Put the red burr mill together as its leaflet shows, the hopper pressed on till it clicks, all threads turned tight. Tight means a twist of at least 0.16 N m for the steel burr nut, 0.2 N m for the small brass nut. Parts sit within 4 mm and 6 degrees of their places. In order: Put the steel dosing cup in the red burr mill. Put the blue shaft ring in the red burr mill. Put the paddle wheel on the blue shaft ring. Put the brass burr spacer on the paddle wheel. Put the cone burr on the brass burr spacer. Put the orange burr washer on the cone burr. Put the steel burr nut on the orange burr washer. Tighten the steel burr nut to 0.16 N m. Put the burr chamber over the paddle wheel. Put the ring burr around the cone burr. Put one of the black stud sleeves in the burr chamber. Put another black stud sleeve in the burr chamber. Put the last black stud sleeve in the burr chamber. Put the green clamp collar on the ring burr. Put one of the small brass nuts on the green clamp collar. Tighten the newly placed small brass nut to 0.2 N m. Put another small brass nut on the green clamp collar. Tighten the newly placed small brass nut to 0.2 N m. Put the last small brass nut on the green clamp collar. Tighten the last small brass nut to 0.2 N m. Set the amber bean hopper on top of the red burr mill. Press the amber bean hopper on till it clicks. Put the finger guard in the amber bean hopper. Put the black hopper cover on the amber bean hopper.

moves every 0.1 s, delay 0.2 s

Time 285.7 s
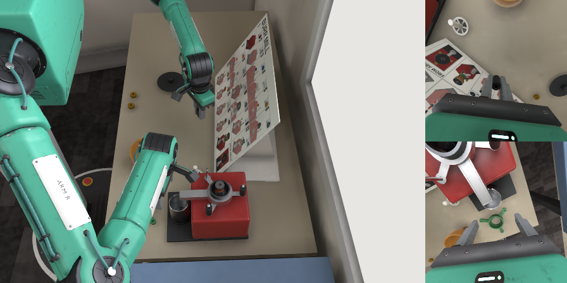C553 R459753397497600501478500402084e445677308 L488753468500600500446500584016e458694554

R470536514500492499500 L503484452
R479534510500493499500 L503483452
R487529505500494498500 L503483452
R494518503 L503484452
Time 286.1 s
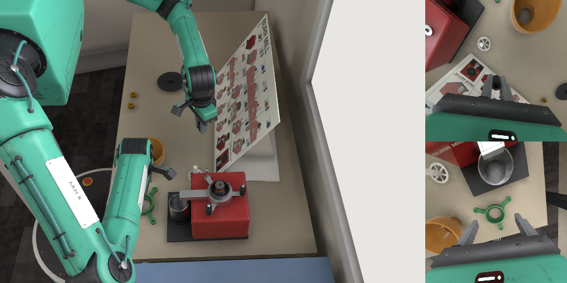C553 R445767403499600500491500400084e444688315 L490746447500600500446500584016e467695534

L504484452
L503485452
L503485454
L502487460
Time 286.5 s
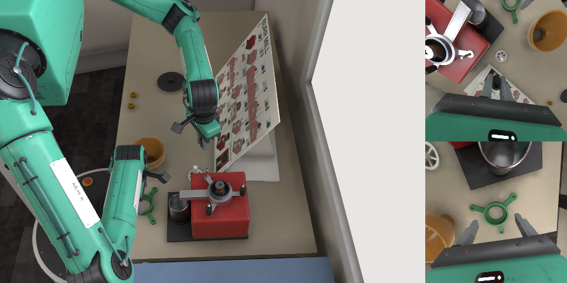C553 R443774404500600500495500400084e443690316 L492739425500600500446500584016e472693514

L501491469
L501495484
L500498496
hold
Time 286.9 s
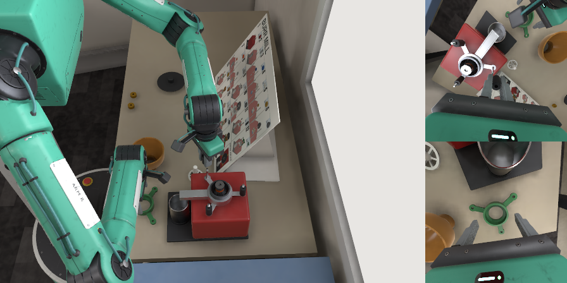C553 R443774404500600500495500400084e443690316 L493733409500600500446500584016e474690500

hold
hold
hold
R499501500
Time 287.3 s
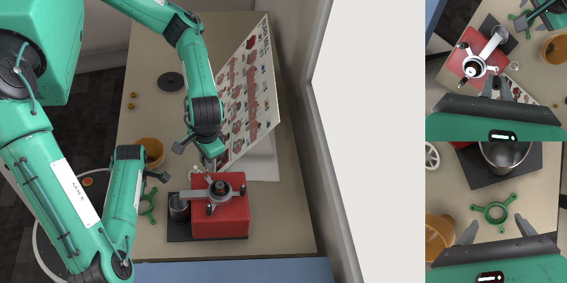C553 R443773404500600500495500400084e443690316 L493733409500600500446500584016e474690500

hold
hold
R499511501 L501507503
R499519501500501500500e501503504 L503513504
